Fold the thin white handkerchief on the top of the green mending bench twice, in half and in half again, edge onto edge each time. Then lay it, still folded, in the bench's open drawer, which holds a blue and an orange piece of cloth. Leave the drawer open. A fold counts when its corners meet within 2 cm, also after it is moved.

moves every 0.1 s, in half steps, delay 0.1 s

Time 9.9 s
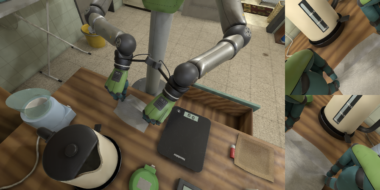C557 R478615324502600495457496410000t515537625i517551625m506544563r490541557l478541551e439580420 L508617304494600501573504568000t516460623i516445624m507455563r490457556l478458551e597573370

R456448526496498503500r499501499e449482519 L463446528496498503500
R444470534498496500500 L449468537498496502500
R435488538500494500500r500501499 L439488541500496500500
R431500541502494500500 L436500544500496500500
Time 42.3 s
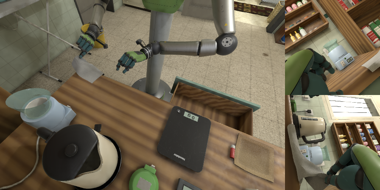C557 R418616387454535418546431444000t515539626i517553626m506545563r490543556l478542551e432601523 L473621370440560448546580540023t515480624i515427626m506457575r490459566l479460559e592590380

R481522508493508426500e515508503 L448528533488494513500
R487522507495504436500e505502503 L442530533487490515500
R491520506495502446500 L439532531483490516500
R495516503496500460500 L437532519481488518500
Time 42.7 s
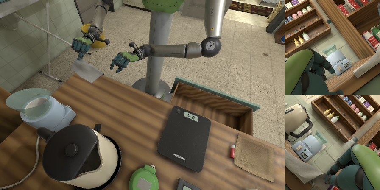C557 R415621389473550418501415448000t515539626i517553626m506545563r490543556l478542551e433601524 L462627377437549439535587534023t515480624i515427626m506457575r490459566l479460559e577600389

R496510501498500472500 L439530503481486518500
R498506500499500486500 L452518486488492513500
Rt501519494 L466508473495498505500e455494508
L477502470e472488496
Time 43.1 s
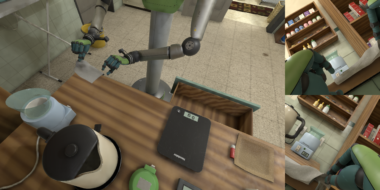C557 R414623389482553417486415449000t515539626i517553626m506545563r490543556l478542551e432600524 L450631376437534430523594526023t515480624i515427626m506457575r490459566l479460559e562603397

L483500477
hold
hold
L500500500
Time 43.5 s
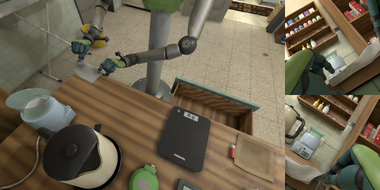C557 R414623389482553417486415449000t515539626i517553626m506545563r490543556l478542551e432601524 L447631372437534430523594525023t515480624i515427626m506457575r490459566l479460559e559602396

hold
Lt500496500i500503500
L500498500t500494500i500506500
L500496502t500494500
L500496502t500495500i500506500
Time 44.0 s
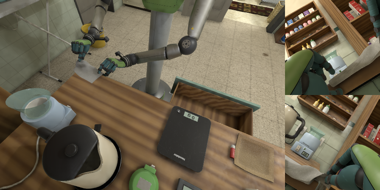C557 R414623389482553417486415449000t515539626i517553626m506545563r490543556l478542551e432601524 L447631372437534430523594525016t515475624i515431626m506457574r490459566l479460559e560602396

L500494502t500496500i500506500
Lt500496500i500506500
L502496502t500496500i500506500
L502496502t500496500i501506500
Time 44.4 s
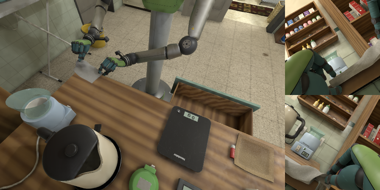C557 R414623389482553417486415449000t515539626i517553626m506545563r490543556l478542551e432601524 L447630373437534430523594526008t515470625i516438626m506457574r490459566l479460559e560602396

L500494502t500495500i501506500
L500494502t500495500i501506500
Lt500495500i500506500
L500498500t499495500i500507500
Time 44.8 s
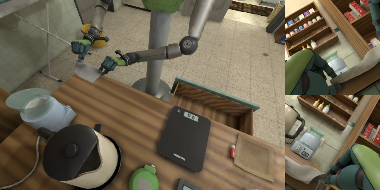C557 R415623389482553417486415449000t515539626i517553626m506545563r490543556l478542551e432601524 L447629373437534430523594526000t515465625i516444626m506457574r490459566l479460559e561602395

L500498500t500495500i501507499
Lt500494500i501508498
Lt500493499
Li500504499
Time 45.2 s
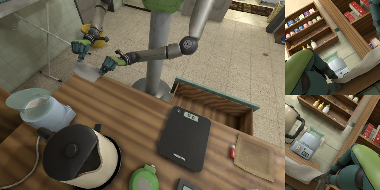C557 R414623389482553417486415449000t515539626i517553626m506545563r490543556l478542551e432601524 L447628373437534430523594526000t515464626i516447626m506457574r490459566l479460559e561602395

Lt501490497i501508498m500500499l500500499
Lt502486496i502512496m500500497r500500497l500500497
Lt502484494i503515494
Lt502485495m500500497
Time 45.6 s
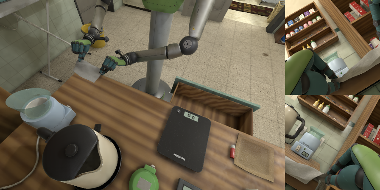C557 R414623389482553417486415449000t515539626i517553626m506545563r490543556l478542551e432601524 L447628373437534430523594526000t514461625i517447626m506457572r490459564l479460557e561602395

Lm500500497r500500497l501499498
Lm500500497l501499498
Lm501500497r500500497l501499498
Lm501500497r500500497l500500498
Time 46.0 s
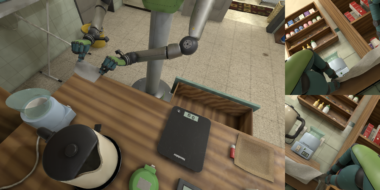C557 R414623389482553417486415449000t515539626i517553626m506545563r490543556l478542551e432601524 L447628373437534430523594526000t515461625i518447626m506457569r490459561l479459555e561602395

R498496498504500499500 L500496498504500497500m500500497l500500498
R495490497508500498500 L500486498507500494500m500500497r500499497l500500498
R492482491512500498500 L501476496512500491500m500500497l500500498
R491474486516498497500 L500466492520500488500t501488496i500513495l500499498
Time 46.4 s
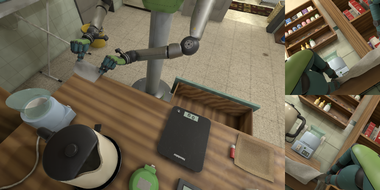C557 R413621388482557420485418444000t515539626i517553626m506545563r490543556l478542551e437604523 L447626373439541432527591531000t515461625i518447626m507457565r491459558l479459552e563601393

R490466480520498496500e644590427 L497460486525500482500m500499498r499499499
R489466478525498493500e625576396 L492460483526498480500i501514495r499499499e504476472
R486470474531500491500e560546395 L489462478528496478500t503487496e494472473
R483468469535500491500e493518409 L485464477532496475500m500499499r500499499e486470474
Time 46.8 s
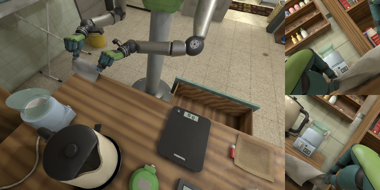C557 R411615384486572431482430431000t515539626i517553626m506545563r490543556l478542551e460620504 L446618369448562441538579548000t513461625i516447626m507456563r490458556l478458551e564597388

R483468469535500491500e457504421 L484464475533496475500t503486495e479466476
R486474472533500491500e450496429 L484468473532496475500i503515495e472462475
R489478476531500493500 L484470473532496475500e468458476
R489482476533500493500 L484474473534498477500e466456476
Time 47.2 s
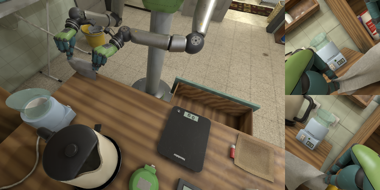C557 R408609378492587451477451416000t515539626i517553626m506545563r490543556l478542551e450619488 L443612363463583458550556566000t514462625i519449626m507455562r490457556l478458551e558588382

R491486475533500491500 L486478472532500477500t502484495
R491484475533500491500 L486478470533500475500t502483495i500514495
R489486478531500493500 L484482475532500477500e462448484
R492488481525500495500 L486484481527500482500e467442480
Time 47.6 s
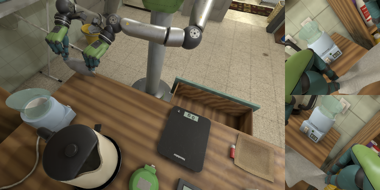C557 R406606374497596474474474407000t515539626i517553626m506545563r490543556l478542551e439614473 L441608358480596480557528577000t512461625i517448626m507455562r490457556l478458551e551578378

R495492485519500494500 L490488484519500486500e476446483
R496494489515500495500 L493490487516500488500e481458488
R496496493510498498500 L496496491511500494500e489474494
L499498496
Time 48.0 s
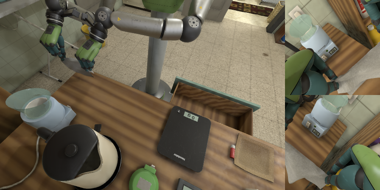C557 R405605372501599485474486404000t515539626i517553626m506545563r490543556l478542551e434610466 L439607355488599492559514579000t512461625i516448626m507455562r490457556l478458551e546569376

hold
hold
hold
hold
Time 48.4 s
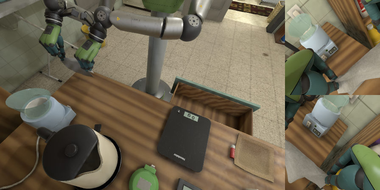C557 R405605372501599486474486404000t515539626i517553626m506545563r490543556l478542551e434610466 L439607356488599492559514579000t512461625i516448626m507455562r490457556l478458551e546569375

hold
hold
R507500505 L507500505500500498500
R514500509502500500500 L514500509502500498500e512488489
R523500513506500499500 L523500513504500497500e519480482
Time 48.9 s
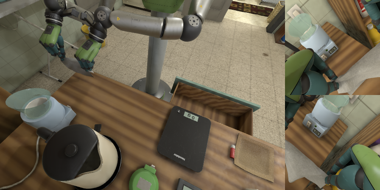C557 R406605372501599486474486404000t515539626i517553626m506545563r490543556l478542551e434610467 L440607356489599492559513579000t512461625i517448626m507455562r490457556l478458551e548568374

R530500516508500498500 L530500516505500497500e523486485
R539500522508500498500 L538500525507500494500
R545500527508500498500 L545500527507500494500
R547502529509500496500 L547502529509500494500
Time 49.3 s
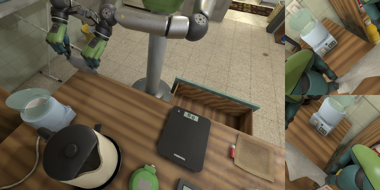C557 R413605377502600491474492404000t515539626i517553626m506545563r490543556l478542551e436611468 L448607361492600496560508580000t512461625i517448626m507455562r490457556l478458551e554567371

R547504527509500496500 L547504527509500494500
R544512525510500498500 L544512525509500494500
R540522524510500498500 L540522524509500492500
R530536518508500498500 L528536519
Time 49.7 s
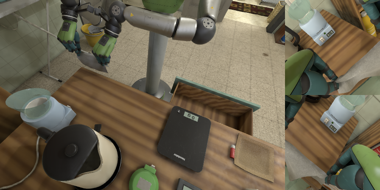C557 R423607383504600498474499403000t515539626i517553626m506545563r490543556l478542551e439614471 L458609367496600502560501580000t512461625i517448626m507455562r490457556l478458551e561570370

R519546510507500496500 L519546510505500495500e513516503
R507542492513500495500 L505542493512500491500e498506502
R492532473522500495500 L490532473518500488500
R480520455525500495500 L478520456521500485500
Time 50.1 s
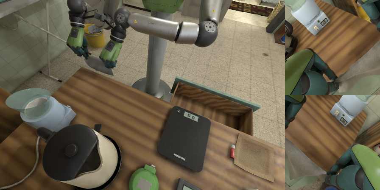C557 R427616384506600506474508404000t515539626i517553626m506545563r490543556l478542551e440614470 L461617368502600509559491580000t512461625i517448626m507455562r490457556l478458551e560572371

R477510448527500492500 L475510448523500483500
R476510446527500492500 L472510447523500483500
R477516450523500495500 L476516452519500486500e441466510
R481522459518500496500 L482522463514500491500e453466508
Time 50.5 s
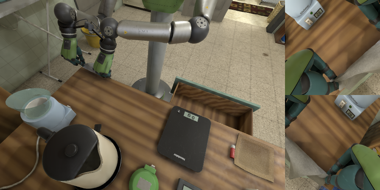C557 R422619373512596527475529408000t515539626i517553626m506545563r490543556l478542551e436606453 L456621358514595527557470577000t512461625i517448626m507455562r490457556l478458551e548566374

R486524472512500498500 L486524470507500494500e465474507
R490520482506500499500 L492522479504500497500e473484508
R493516487504500499500 L495516487504500497500e481490506
R499510494 L498508492
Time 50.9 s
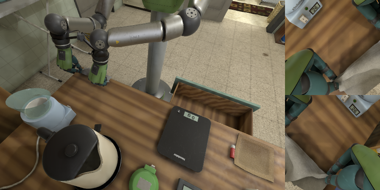C557 R419624368514593535475537411000t515539626i517553626m506545563r490543556l478542551e435603447 L454625352519593533556463574000t512461625i517448626m507455562r490457556l478458551e541562375

hold
hold
hold
R500500502502500500500 L500502502502500500500
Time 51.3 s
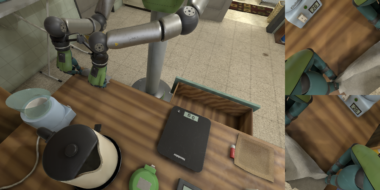C557 R419624368514593535475538411000t515539626i517553626m506545563r490543556l478542551e435603447 L454626351519592533555462574000t512461625i517448626m507455562r490457556l478458551e541562376

R503502505504500499500 L501502504504500497500
R504502509508500498500 L502502508507500494500
R507502513511500496500 L504502509509500492500
R507504513511500496500 L504502509509500492500
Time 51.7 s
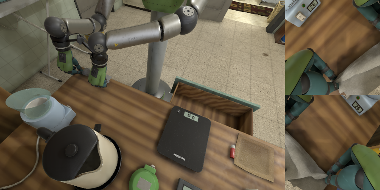C557 R420625369515591539476542412000t514539626i517553626m506545563r490543556l478542551e435603447 L454626353522590537554458572000t512461625i517448626m507455562r490457556l478458551e539562377

R506504511512498498500 L504502509509500494500
R504502511510498498500 L504502507509500494500
R504502507506500499500 L503502505
R501502504504500499500 L500502502502500498500
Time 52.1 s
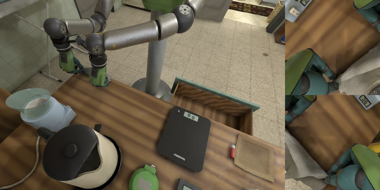C557 R421625372517587546477549416000t514539626i517553626m506545563r490543556l478542551e435602446 L455627355526587542552450570000t512461625i517448626m507455562r490457556l478458551e536561378

R502500500502500500500 L500502500
R500500500 L500500500
hold
hold
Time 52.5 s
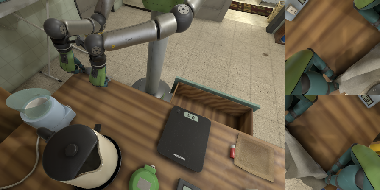C557 R421625372517587547477550416000t514539626i517553626m506545563r490543556l478542551e435602446 L455627355527587542552450569000t512461625i517448626m507455562r490457556l478458551e536561378

hold
R497500495
R496500491
R496500489t501513496i501490497m500499503r500499502l500499501
R496500491t501501498i500501499m500498507r500499503l501498506
